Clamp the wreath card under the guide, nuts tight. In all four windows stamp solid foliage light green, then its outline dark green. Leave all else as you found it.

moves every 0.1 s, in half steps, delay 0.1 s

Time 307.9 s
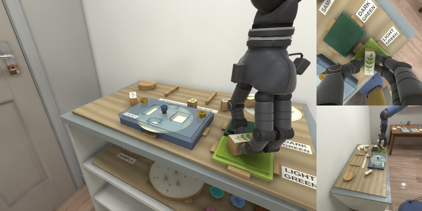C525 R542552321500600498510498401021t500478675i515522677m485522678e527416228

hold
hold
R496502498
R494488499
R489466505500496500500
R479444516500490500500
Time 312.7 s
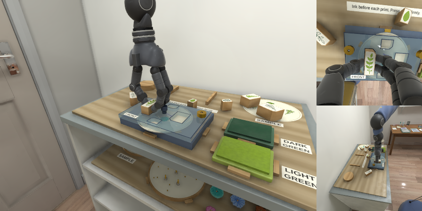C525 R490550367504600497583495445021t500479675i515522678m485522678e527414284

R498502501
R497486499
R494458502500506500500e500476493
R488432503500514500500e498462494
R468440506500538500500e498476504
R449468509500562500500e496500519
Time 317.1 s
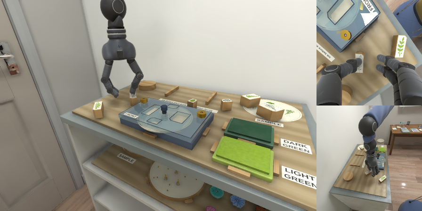C525 R465548396499600500402499480039t500468677i515530678m485530678e519421312

R517502515501502497500e500500507
R506500506
hold
hold
hold
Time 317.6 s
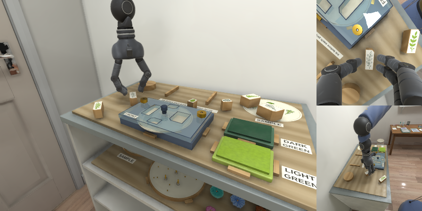C525 R471549400500600500402500482039t500468677i515530678m485530678e518420314

hold
R496506500
R497514502
R497524502
R497528502
R496524500
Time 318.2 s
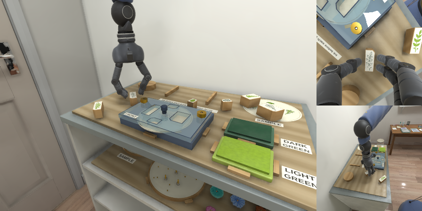C525 R470552400500600500402500482039t500468677i515530678m485530678e518422315

R497516499
hold
hold
hold
Rt500505500i500495500m500494500
hold
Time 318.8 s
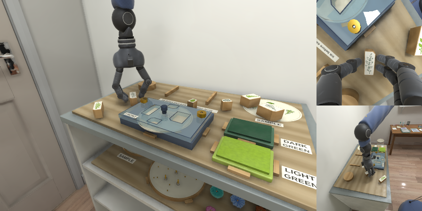C525 R470556400500600500402500482039t500468677i515530678m485530678e518425315

Rt500505500i500495500m500494500
Rt500505500i500495500m500494500
Rt500505500i500495500m500494500
Rt500505500i500495500m500494500
Rt500505498i500496498m500495498
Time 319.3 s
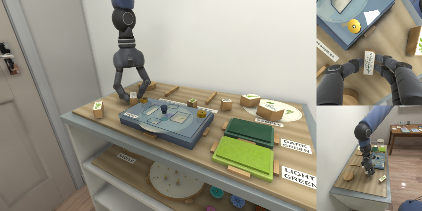C525 R470556400500600500402500482025t500475677i515523679m485522679e518425315

Rt500517493i500487495m500486494
Rt500528487i500479491m500478490
Rt500531485i500477490m500476489
R496490500i500476491m500475490
R496478500
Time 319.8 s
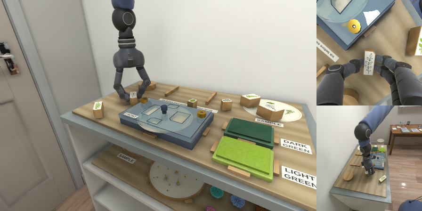C525 R470556400500600500402500482021t500477676i515522677m485521678e518425315

R499456498
R502430496500498500500e509460485
R516426488500492500500e512454474
R538440474500482500500e519458455
R560466457498470501500
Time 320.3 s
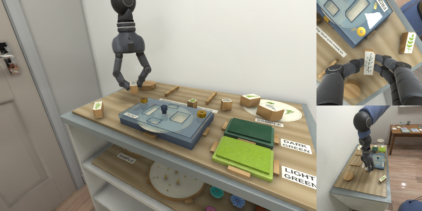C525 R473542399500600500403500478021t500477676i515522678m485521678e519417312

R581484445498460501500
R592494436500456500500
R597496436500456500500e525486413
R594498435500456500500e519486419
R592498436500454500500e515488424
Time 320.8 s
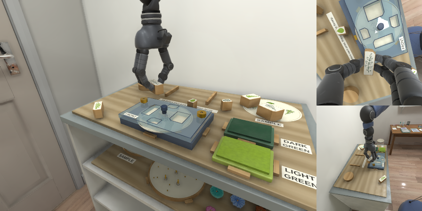C525 R498540382499600500419500441021t500477676i515522678m485521678e527411287

R592498436499454498500e514490425
R592496436499456498500e511492429
R592496436499456498500e510496430
R594496435500454500500e506492432
R593500434498454501500e504496440
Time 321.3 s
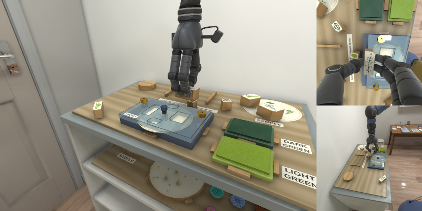C525 R520540367500600500446499416021t500477676i515521678m485521678e529408271

R594496435499454498500e503496441
R592496439499456498500e502494451
R591498437499456498500e500494452
R587496442499458498500
R574504445499462498500e501522461
